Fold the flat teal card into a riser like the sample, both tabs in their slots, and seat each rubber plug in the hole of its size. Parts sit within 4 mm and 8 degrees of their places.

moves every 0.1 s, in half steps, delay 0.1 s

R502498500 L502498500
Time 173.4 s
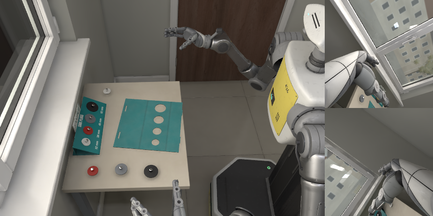C548 R513689528417491445446489583104t509490633i525612635m507613635r489613631e630759534 L495681337459491591591486540103t509510633i525388635m507387635r489387631e609739304

B499495500
B496483499
B492467498
L507492514 B489454498
R507502514 B488448498
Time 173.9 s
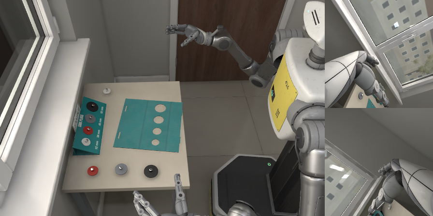C548 R516689536417491445446489583104t509490633i525612635m507613635r489613631e633759541 L497682345459490591591486539103t509510633i525388635m507387635r489387631e610739310

B489450498
B491460498
B495475499
hold
hold
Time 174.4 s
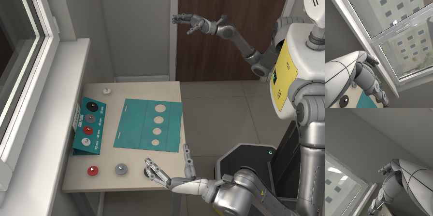C548 R524690558417490445446490584104t509490633i525612635m507613635r489613631e640759562 L504680368460491591591487539103t509510633i525388635m507387635r489387631e617739331

hold
hold
hold
hold
hold
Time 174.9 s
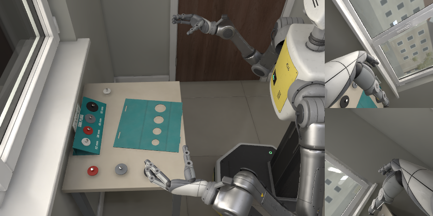C548 R523689557417491446446489584104t509490633i525612635m507613635r489613631e640759562 L503681367460491591591486539103t509510633i525388635m507387635r489387631e617739331

hold
Rt500502501i500502499
Rt503519504i501511496m500508499r500503499
Rt509558502i502527486m499520496r498513496
Rt516589485i503532479m499536488r496522491
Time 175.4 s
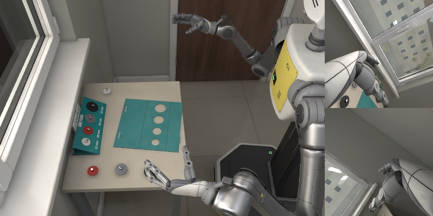C548 R523689557417491445446489584094t512514638i526626629m506623634r488618630e640759562 L503681366460491591591486539103t509510633i525388635m507387635r489387631e617739331

Rt518589466i503527479m498541478r494531483
Rt512556468m499523486r495528480
Rm499511490
Rt502508492i499502497m500505495r499503497
Rt500498498i493481516m499485511r500491508
